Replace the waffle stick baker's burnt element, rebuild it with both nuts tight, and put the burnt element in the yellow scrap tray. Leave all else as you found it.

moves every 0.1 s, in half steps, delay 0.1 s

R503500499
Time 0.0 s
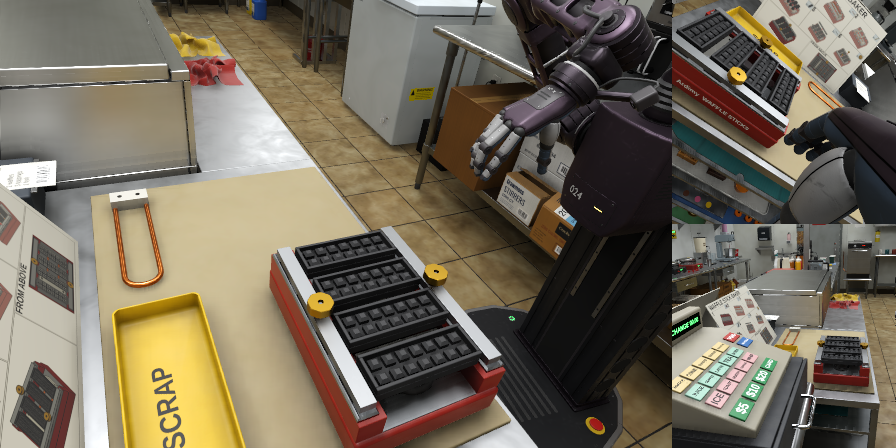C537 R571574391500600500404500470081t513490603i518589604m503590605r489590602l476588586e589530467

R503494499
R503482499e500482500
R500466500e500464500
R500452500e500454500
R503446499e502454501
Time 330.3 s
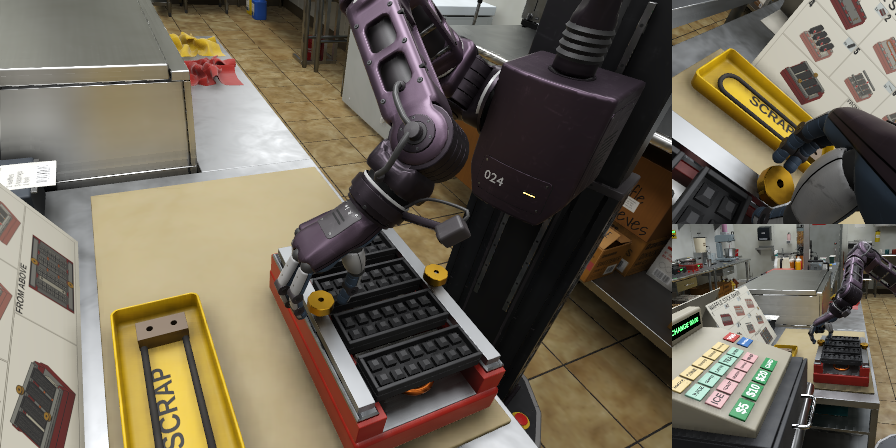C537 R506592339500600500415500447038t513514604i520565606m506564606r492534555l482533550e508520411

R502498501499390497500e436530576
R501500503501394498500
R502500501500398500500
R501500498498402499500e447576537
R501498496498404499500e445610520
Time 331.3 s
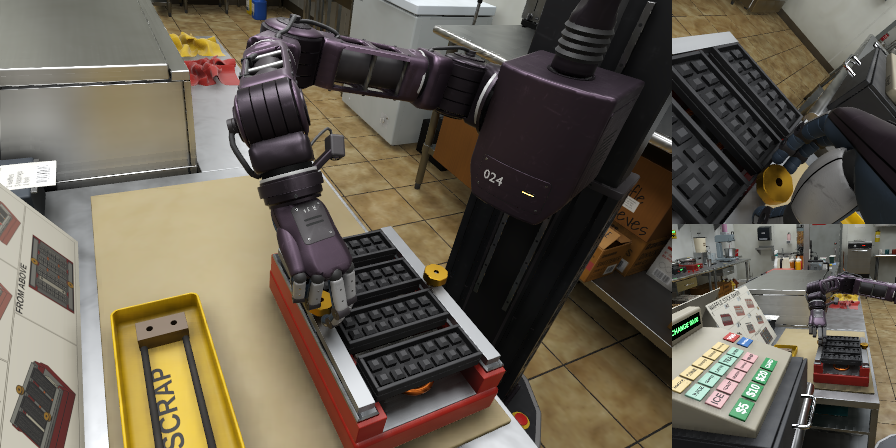C537 R506592339500600500565500424033t513516604i520562606m506562606r492534555l482533550e489552422

R504500500498420499500t500504500i500495500m500495500e530488432
R504498500500456500500t500504500e526466461
R502498501500518500500t500501500i500498500m500499500e501458515
R502498501501574503500t502520494i499490497m499490496r500500499l500500499
R501500503500602500500t504537484i497482493m499482491r500500497l500500498e480448578
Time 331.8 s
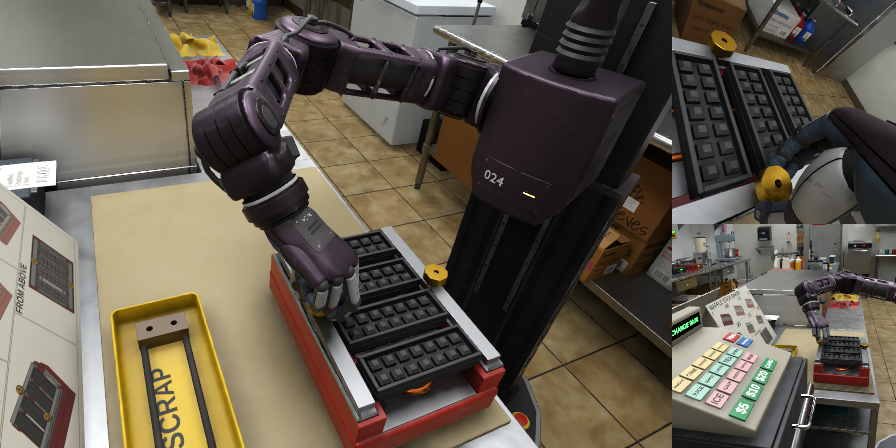C537 R506592339500600500586500449025t513519605i520557606m506557606r492534555l482533550e494549412

R502500501500610500500t505537482i497480492m499480490
R503498499500608500500t504531486i498483493m499483491l501500498
R504498500499604502500t503526490i498486495m498486494r500500498l501500498e550384515
R504498500497590501500t502521493i498490497m498489496r500500498
R504498500498578499500t502516495i498493498m499492497r500500498l500500498
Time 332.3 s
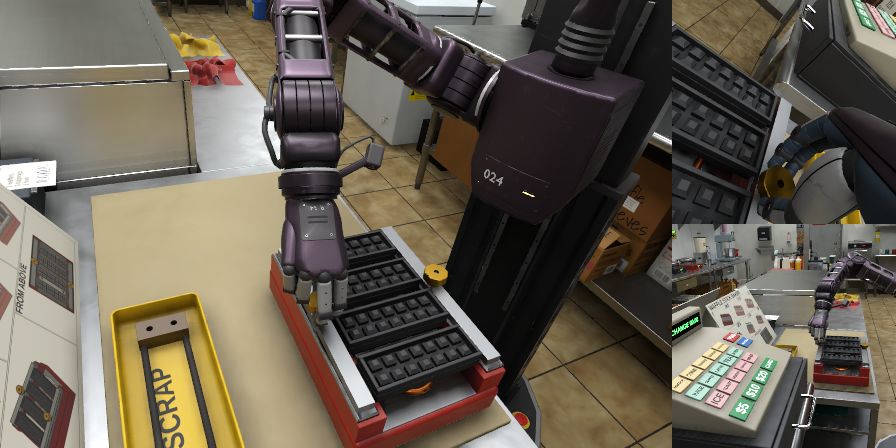C537 R506592339500600500512500401021t513522604i520554605m505556605r492534552l483533547e496530425

R502498501500570500500t502512497i499495499m500494498r500500498l500500498e591412460
R502498501502570501500t502509498i499496499m500495498r500500498e575442462
R502498501500576500500t502507498m500494498r500500498l500500498e549472467
R502500501499584502500r500501498l500501498e524496471
R503498499499594502500t502511497i499493498m499492497e505518465
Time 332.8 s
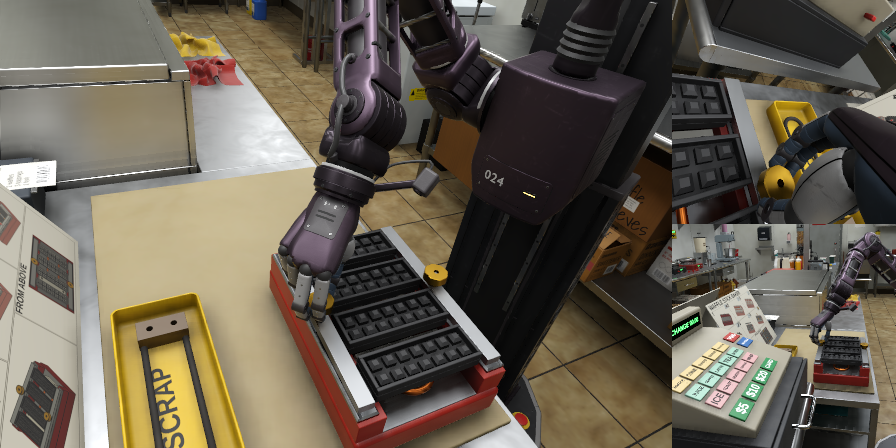C537 R506592339500600500444500417023t513521604i520556605m506557605r492534549l482533544e515511415

R503498499499604502500t502519494i498489496m499489495e491536456
R503498499500610500500t503527490i498486495m499485493r499501499l500501500e491548445
R503498499500610500500t503529488i498485495
R502498501500610500500t503532487i498484495m500483493
R504498501499604502500t502525491i498488496m500487495e559516431
